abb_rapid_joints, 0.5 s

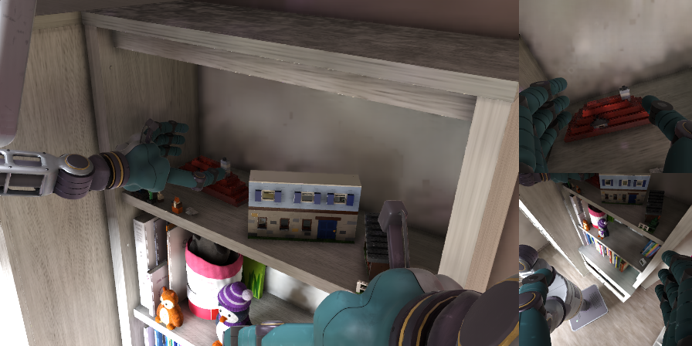R joints -60 -37 -33 97 -6 86 53, 387 -253 223, 30 69 -65, 89 -45 -6, 202, tips 0 -119 232, 37 116 235, 0 116 235, -37 116 235. L joints -21 -31 -32 134 33 -18 8, 605 514 118, 96 23 -17, 18 -95 -26, 141, tips 0 86 232, 37 -83 235, 0 -83 235, -37 -83 235. Torso joints 495. Camera 51 -554 639, 52 74 -43, 82 -57 3
T_ROB_R: MoveAbsJ [-60.5,-36.9,-32.5,97.0,-5.6,86.1,52.5], vmax, fine, tool0;
T_ROB_R: g_MoveTo 201.7;
T_ROB_R: Set_thumb [0.0,-119.0,232.1];
T_ROB_R: Set_index [36.8,116.4,234.7];
T_ROB_R: Set_middle [0.0,116.4,234.7];
T_ROB_R: Set_ring [-36.8,116.4,234.7];
T_ROB_L: MoveAbsJ [-20.8,-30.9,-31.7,134.1,33.4,-18.0,8.1], vmax, fine, tool0;
T_ROB_L: g_MoveTo 140.6;
T_ROB_L: Set_thumb [0.0,85.7,232.3];
T_ROB_L: Set_index [36.8,-83.2,234.8];
T_ROB_L: Set_middle [0.0,-83.2,234.8];
T_ROB_L: Set_ring [-36.8,-83.2,234.8];
Set_torso [494.8];

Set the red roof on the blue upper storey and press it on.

T_ROB_R: MoveAbsJ [-60.4,-36.9,-32.4,97.0,-5.6,86.2,52.6], vmax, fine, tool0;
T_ROB_L: MoveAbsJ [-32.0,-26.3,-42.8,131.0,26.4,-21.3,13.5], vmax, fine, tool0;
T_ROB_L: g_MoveTo 130.6;
T_ROB_L: Set_thumb [0.0,81.8,231.8];
T_ROB_L: Set_index [36.9,-78.4,234.7];
T_ROB_L: Set_middle [0.0,-77.9,234.7];
T_ROB_L: Set_ring [-36.9,-77.9,234.7];
